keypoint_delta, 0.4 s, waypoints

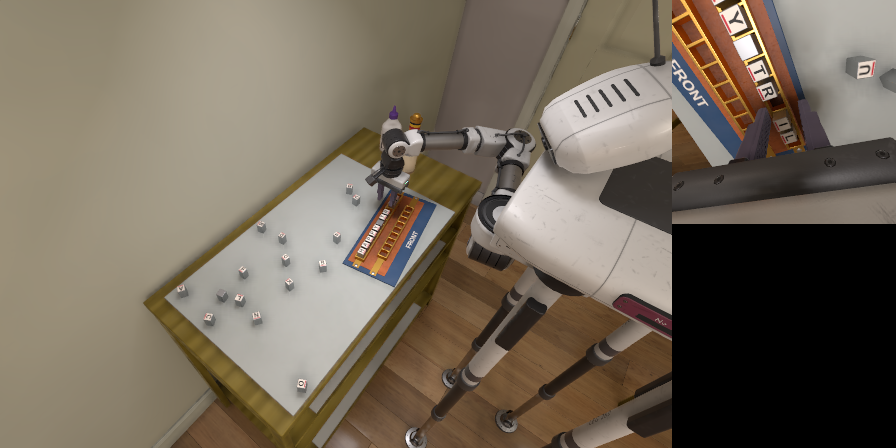R 172 882 858, 0 100 0, -80 -1 60, 33. Base. Camera 967, 1 76 65, 100 -1 0

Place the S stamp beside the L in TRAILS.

R391498378485501485516501513 B500500500
